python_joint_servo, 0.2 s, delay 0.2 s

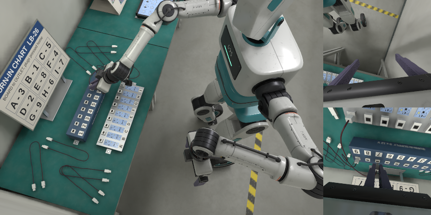R joints 97 -1 -123 50 -105 62 -91, 724 -102 95, 58 -28 -77, 43 90 0, 12. L joints -11 117 24 112 119 -90 31, 363 376 260, 0 0 -100, 0 100 0, 128. Torso joints 340. Base. Camera 525 563 1183, -9 -42 -91, -99 17 2
right.servo_j([1.685, -0.025, -2.155, 0.873, -1.835, 1.078, -1.594])
right.gripper.move(0.012)
left.servo_j([-0.186, 2.041, 0.421, 1.958, 2.076, -1.578, 0.533])
left.gripper.move(0.128)
torso.move(0.340)
base.move(0.000, 0.000, 0.000)

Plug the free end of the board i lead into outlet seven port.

right.servo_j([1.675, -0.024, -2.159, 0.873, -1.841, 1.072, -1.587])
right.gripper.move(0.000)
